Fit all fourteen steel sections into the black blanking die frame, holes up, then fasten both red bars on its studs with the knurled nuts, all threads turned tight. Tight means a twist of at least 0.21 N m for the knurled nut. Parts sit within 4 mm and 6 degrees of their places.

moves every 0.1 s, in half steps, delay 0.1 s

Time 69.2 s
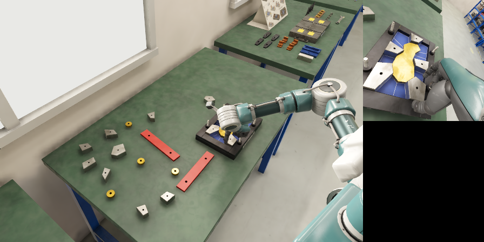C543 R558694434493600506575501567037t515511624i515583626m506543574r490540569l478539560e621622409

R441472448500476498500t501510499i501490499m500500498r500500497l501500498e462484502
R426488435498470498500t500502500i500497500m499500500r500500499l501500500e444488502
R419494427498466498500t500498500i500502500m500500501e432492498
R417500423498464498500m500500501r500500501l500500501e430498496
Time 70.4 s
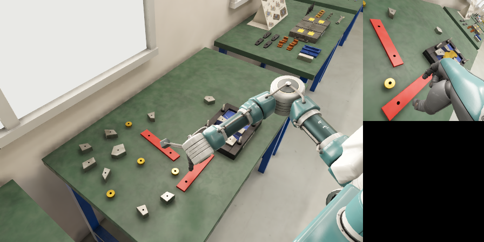C543 R513687393496600500517501599032t515514624i515580625m506543574r490540566l479539560e582618403

R417498425500464498500e427498463
R417498423500464498500e429498458
R419500423500464498500e433502456
R419506425502464500500e437504454
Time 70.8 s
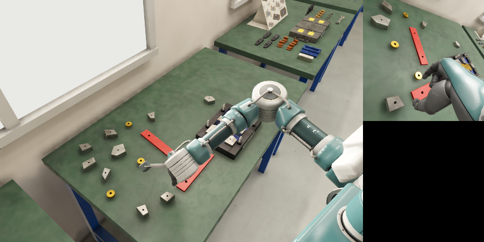C543 R496687378498600499491501600032t515514624i515580625m506543574r490540566l479539560e567617396

R419512425502466500500e443526456
R423526429500468498500
R432536436500470500500
R451534453502478500500
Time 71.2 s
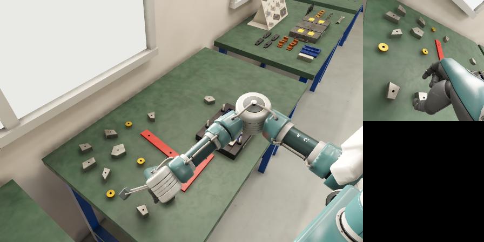C543 R479690363500600499467501594032t515514624i515580625m506543574r490540566l479539560e554622386

R472528470500486500500e493594484
R487514487e508592497
Re508544501
R500498500502500502500
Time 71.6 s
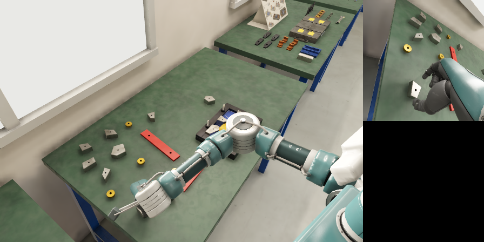C543 R472696356501600499456501590032t515514624i515580625m506543574r490540566l479539560e550636381

R502500498
R502500498
R504508500500500502500e506514504
R506518498500498502500e508530501
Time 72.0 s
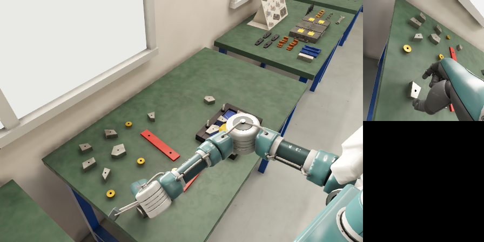C543 R472696356501600500456500590032t515514624i515580625m506543574r490540566l479539560e550635381

R506530498e508544497
R504536498e508550494
R502534498e505544492
R500524498e506532494
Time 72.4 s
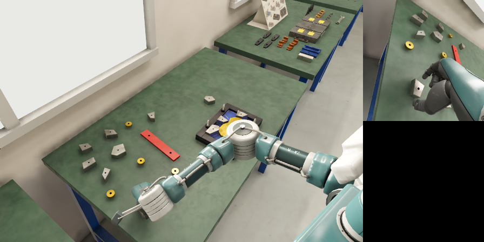C543 R472701356500600500455500589032t515514624i515580625m506543574r490540566l479539560e552643381

R500514498e504518496
hold
hold
Rt500504500i500497500
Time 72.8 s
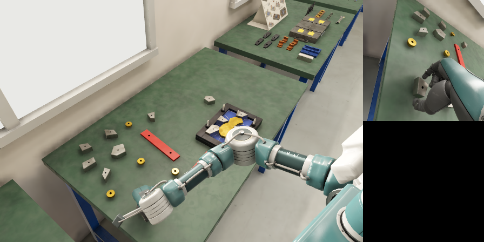C543 R472704356500600500455500589032t515514624i515580625m506543574r490540566l479539560e552647380

Rt500506500i500495500
Ri500495500
Rt500504500i500495500
Rt500503500i500495500
Rt500503500i500495500
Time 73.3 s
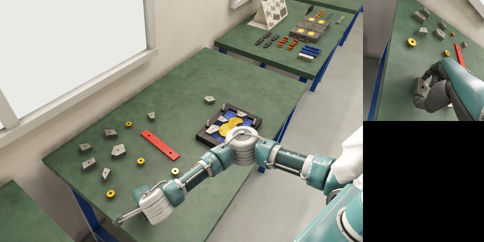C543 R472704356500600500455500589024t515520624i515574625m506543574r490540566l479539560e552647380

Rt500503500i499500500
Rt500504500i500501500
Rt500501500i500498500
R502500500t500507499i501489498m500500499r500500499l500500499
Rt501514497i502482496m500500497r500500497l500500497
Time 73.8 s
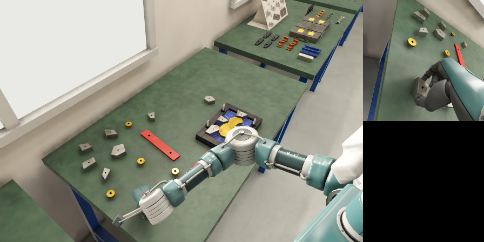C543 R472704356500600500455500589020t515523624i515572626m506543574r490540566l479539560e552647380

Rt502519495i503480494m500500497l501500497
Ri502481495m500500497r500500497
Rt501521494i502480494m500500497r500500497l501501498
Rm500500497r500500497l501500498
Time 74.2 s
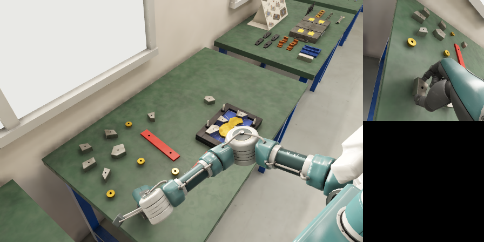C543 R472705356500600500455500589017t515524624i515570625m506543570r490540563l479539556e553647380

Rm500500497r500500497l500500498
Rt502519495m500500497r500500497l500500498
hold
Rt502520495m500500497r500501498l500501498
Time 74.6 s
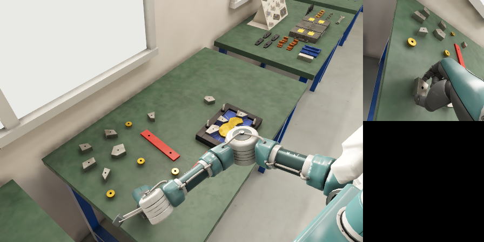C543 R472705356500600500455500589017t515524624i515570625m506543566r490540559l479540554e553647380

hold
R502500500
Rm500501499r499501499l500501499
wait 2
R502488500t501520495m500501499r500501499
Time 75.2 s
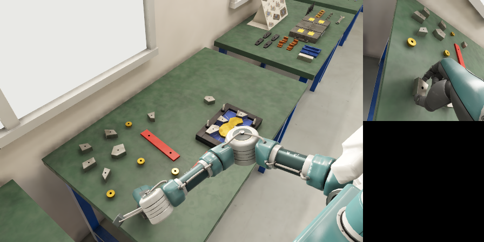C543 R472705356500600500455500589018t515524624i515569625m506544563r490541557l478541551e553647380

R504472502500498500500
R515448513500490500500
R530432528500478500500
R549436551500462500500
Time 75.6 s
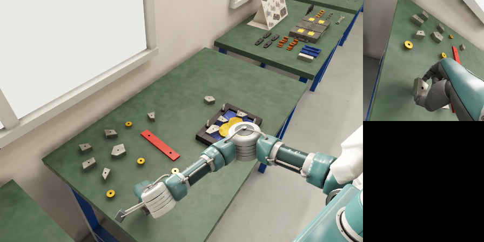C543 R474698358500600500451500587018t515524624i515569625m506545562r490542556l478541551e554645382

R564454568498448498500e604460588
R575476579498440498500e628468586
R579490581498438498500e643480575
R581498579498438498500e646484559
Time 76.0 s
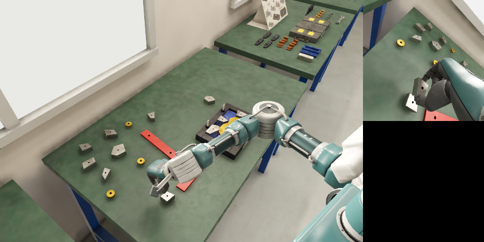C543 R487690372501600500422501563018t515524624i515569625m506545562r490542556l478541551e574637399

R579498579498436496500e641480543
R577498579498436496500e628478528
R577500581498436496500e617476517
R575500579500438498500
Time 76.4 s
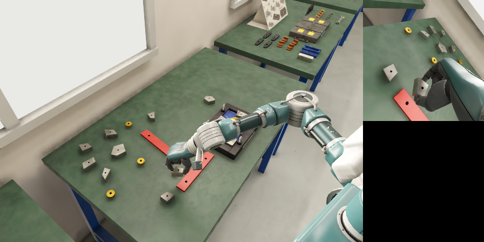C543 R504690389503600499403503523018t515524624i515569625m506545562r490542556l478541551e602634408

R573498578500440498500
R573498578500440498500
R573498578500440496500
R575500577500438496500t500520494r500501499
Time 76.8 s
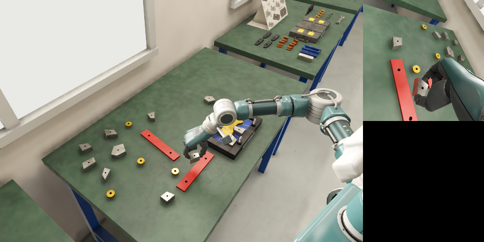C543 R520690406504600501402505480018t515524624i515569625m506545562r490542556l478541551e620631409

R577498575500436498500
R579498577500434498500
R579498577502434498500
R573498574502438498500e480496503
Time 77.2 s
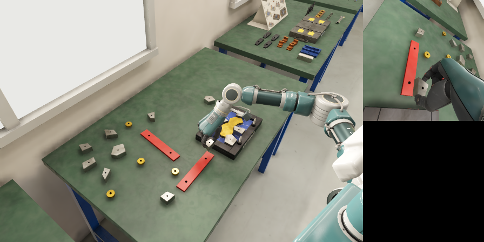C543 R536690423504600504421506440018t514524624i515570625m506545562r490543556l478541551e626634408

R568498566502444498500
R551498551502456496500
R534500532502470496500
R515500513502484498500
